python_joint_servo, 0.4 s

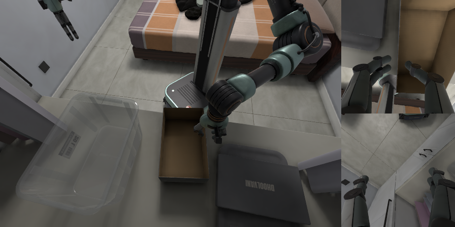R joints 57 0 58 0 -116 -90, 657 -237 314, 0 0 -100, 0 100 0, 126, tips 0 -75 146, 12 74 147, -12 74 147. L joints -1 58 93 -123 91 -35, 418 524 168, 0 0 -100, 80 -60 0, 29, tips 0 24 146, 12 -23 147, -12 -23 147. Torso joints 693. Camera 659 648 731, -27 -44 -86, -82 57 -3
right.servo_j([1.003, 0.000, 1.014, -0.001, -2.017, -1.571])
right.gripper.move(0.126)
right.move_thumb(0.000, -0.075, 0.146)
right.move_index(0.012, 0.074, 0.147)
right.move_middle(-0.012, 0.074, 0.147)
left.servo_j([-0.011, 1.006, 1.616, -2.142, 1.580, -0.609])
left.gripper.move(0.029)
left.move_thumb(0.000, 0.024, 0.146)
left.move_index(0.012, -0.023, 0.147)
left.move_middle(-0.012, -0.023, 0.147)
torso.move(0.693)

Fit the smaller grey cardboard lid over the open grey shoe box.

right.servo_j([1.004, 0.000, 1.013, -0.001, -2.016, -1.571])
left.servo_j([-0.007, 0.948, 1.579, -2.199, 1.565, -0.640])
left.gripper.move(0.025)
left.move_thumb(0.000, 0.018, 0.144)
left.move_index(0.012, -0.019, 0.146)
left.move_middle(-0.012, -0.019, 0.146)
